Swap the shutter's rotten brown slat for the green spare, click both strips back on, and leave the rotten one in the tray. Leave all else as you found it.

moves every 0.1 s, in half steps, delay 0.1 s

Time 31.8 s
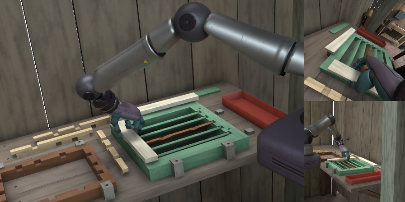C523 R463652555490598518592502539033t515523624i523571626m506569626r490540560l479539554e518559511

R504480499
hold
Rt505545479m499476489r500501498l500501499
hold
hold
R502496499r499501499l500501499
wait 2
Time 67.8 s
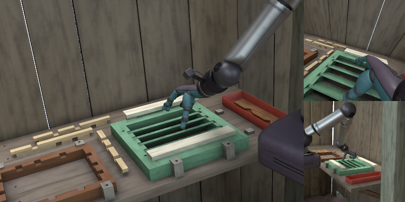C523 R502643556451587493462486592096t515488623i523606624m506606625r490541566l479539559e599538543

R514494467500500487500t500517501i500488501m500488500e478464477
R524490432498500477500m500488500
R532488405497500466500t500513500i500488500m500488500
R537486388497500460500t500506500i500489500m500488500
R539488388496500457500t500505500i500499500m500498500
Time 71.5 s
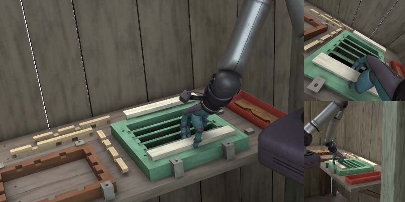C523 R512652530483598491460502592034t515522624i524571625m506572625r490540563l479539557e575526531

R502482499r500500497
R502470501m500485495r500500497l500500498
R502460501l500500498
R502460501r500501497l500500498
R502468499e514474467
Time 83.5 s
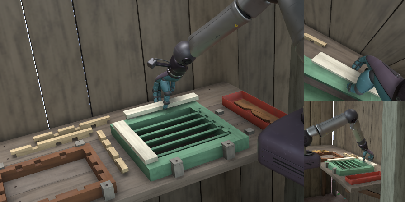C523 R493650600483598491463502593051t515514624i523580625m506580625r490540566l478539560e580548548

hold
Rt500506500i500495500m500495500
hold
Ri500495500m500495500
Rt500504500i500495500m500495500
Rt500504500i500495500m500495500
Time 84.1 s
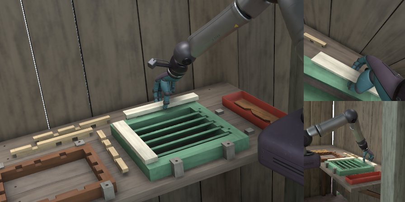C523 R493650600483598491463502593041t515519624i523575625m506575625r490540566l478539560e580548548

Rt500504500i500495500m500495500
Rt500505499i500497499m500498499
Rt501518496i499492498m500493497r500500497l501500498
Rt503529491i499487496m500488495
Rt503531490i498485496m500486495r500500497l501500497
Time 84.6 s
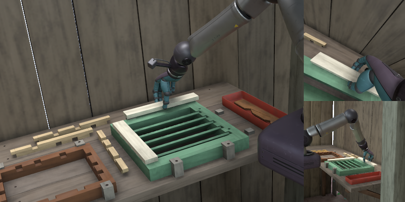C523 R493650600483598491463502593035t515521624i524571625m506572625r490540565l479539559e580548548

R501494498t503531490i498484496m499484495r500500497l501500497
R501488498r500500497
R501476498r500500497l500500498
R502464499r500500497l500500498
R502460499
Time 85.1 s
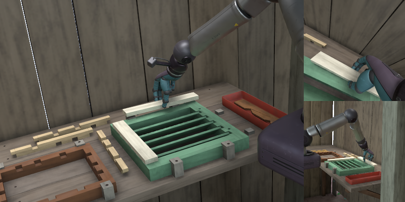C523 R493648599483598491463502593034t515522624i523571625m506571625r490540560l479539554e581547547

R502464499r500501497l500501498
R502476501
hold
R500492500r500501499l500501499
hold
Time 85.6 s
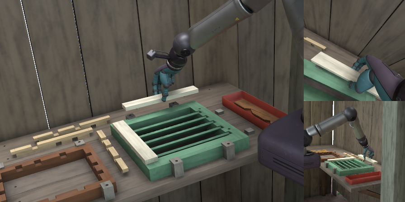C523 R493643600483598491463502593034t515522624i523571625m505571625r490541557l478541552e582545547

hold
Rr499501499l500501499
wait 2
R509498492500508500500
R519498485500518500500
R535496473500534500500
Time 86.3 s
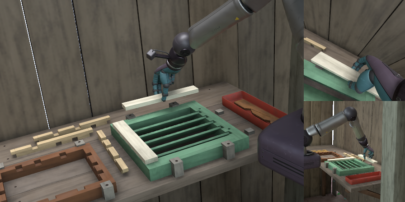C523 R494643599483598492466502594034t515522624i523571625m505571625r490542556l478542551e581543546

R550496463500550500500
R561494455500562500500
R566496451501570498500
R569496447501572498500
R571498448501574498500
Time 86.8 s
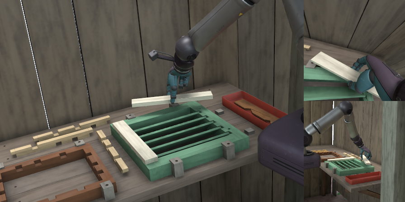C523 R504642592481598499502502600034t515522624i523571625m505571625r490542556l478542551e578534539

R569498447500574500500
R571498448501576498500
R570500445501574498500
R572498446499574498500
R570500445498574499500e491496495
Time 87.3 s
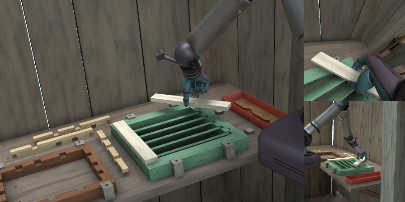C523 R518642582483598509552501585034t515522624i523571625m505571625r490542556l478542551e573529533

R569502447498574499500
R565506448498572499500
R560510453498564499500
R546516463498550499500
R532520476498534499500
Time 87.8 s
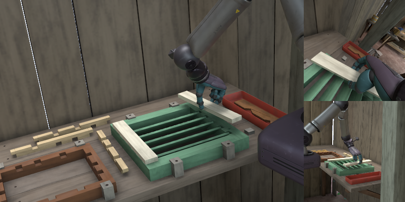C523 R533644571490598516588501547034t515522624i523571625m505571625r490542556l478542551e572528532

R517518486
R508514494
hold
hold
hold
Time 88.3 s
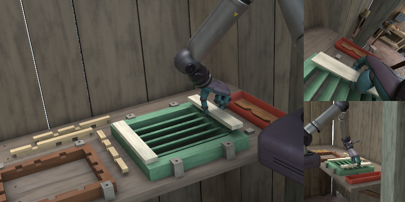C523 R535647570492598516592501540034t515522624i523571625m505571625r490542556l478542551e571530533

hold
R502504499
R504508501
R504512501502500501500
R504512501
R504510499
hold
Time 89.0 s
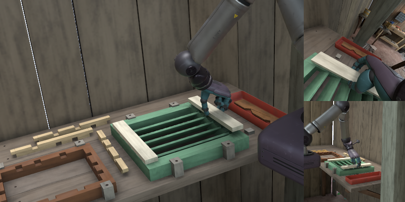C523 R535649570492598517592501540034t515522624i523571625m505571625r490542556l478542551e570531534

R501504498
R497502497
R501504498
R504504499
R502504499
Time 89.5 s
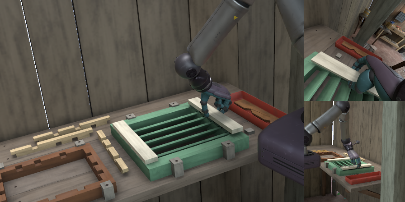C523 R535650570492598517592501540034t515522624i523571625m505571625r490542556l478542551e569532535

R499504498
R499504498
R501504498
R502504499
Rt502530490r500501500
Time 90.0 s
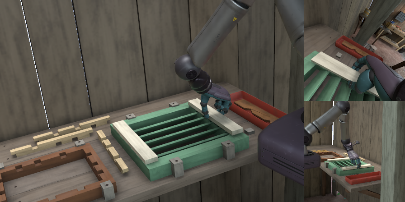C523 R535651570492598517592501540034t515522624i523571625m505571625r490542556l478542551e569532535

hold
R502498499
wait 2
R502502499t503542482i498477493m500479491
R502508501t504545479i498476492m500477490
R502516501t504547478i498474491m500475489
R501524502
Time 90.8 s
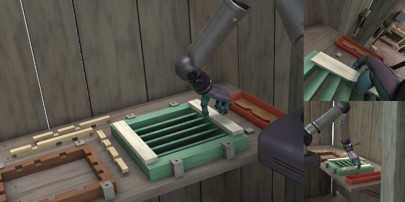C523 R535652570491598517592501540033t515523624i524571625m507571625r490543556l478542551e569533536

R499530502
R499532504t505547477m497476490
Ri496475492
hold
R499528502
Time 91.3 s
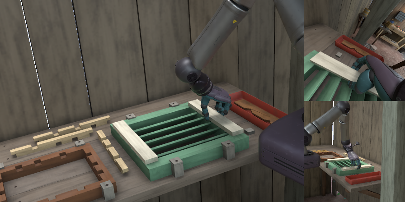C523 R535653570492598518592501540033t515522624i524570625m507570624r490543556l478542551e568534536

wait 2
R499524502
R500518500
R500510500
R500500500
R501496498
R501494498
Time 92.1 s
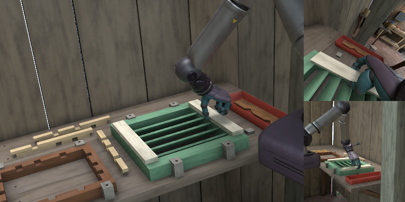C523 R535652570492598517592501540033t515522624i524570625m507570624r490543556l478542551e568533536

R501494498
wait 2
Rt504538486i497481494m499482493
Rt501514497i499493498m500494498
Rt500499500i500501500m500501500
Rt500497500i501503500m500503500
Rt500495499i500505500m500504500
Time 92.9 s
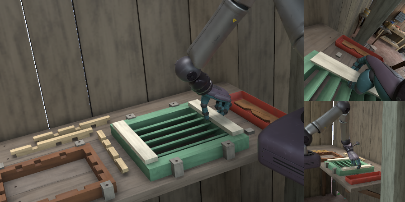C523 R535652570492598517592501540037t515520624i524572625m507572625r490543556l478542551e569533536

Rt500492500i500508500m500509500r500498503l501498502
Rt500495500m499508500r500499503l500499503
Rt500499500i500502500m499502500r500498506l501498506
R502498499t500496500i500504500m499503500r500500504l500499503
R502490499l501498503
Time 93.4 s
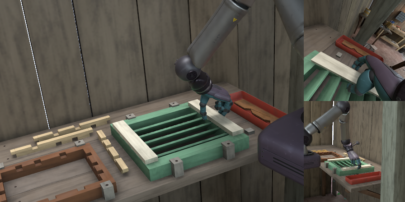C523 R535651570491598517592501540052t515514624i524580625m506581625r490541560l478540554e569533535

R502476499r500500502l501499503
R502450499t500499500r500500502
R504424495t500495500i499505500m500506500r500500502
R508400486t500488500i499513500m500513500r500500502
R519390472l500500501
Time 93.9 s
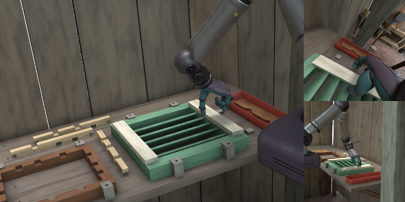C523 R535645570491598517592501540060t515509624i524584625m506584625r490541564l479539559e571528532

R525388455r500499501
R532394447r500499501
R529414450
R523440463
R512468479
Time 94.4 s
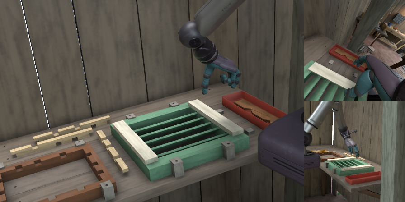C523 R540622561491598517592501540083t515498624i523596625m506596625r490540566l479539560e582512514

R507486490
hold
hold
hold
hold
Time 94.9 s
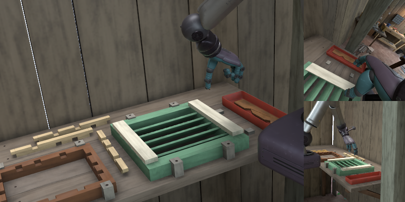C523 R541619559491598517592501540083t515498624i523596625m506596625r490540566l479539560e582511512

hold
hold
hold
hold
hold
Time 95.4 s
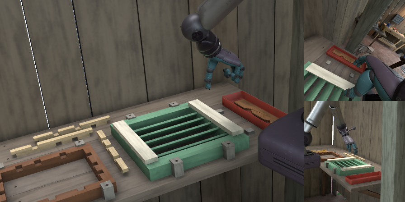C523 R541619559491598517592501540083t515498624i523596625m506596625r490540566l479539560e582511512

done
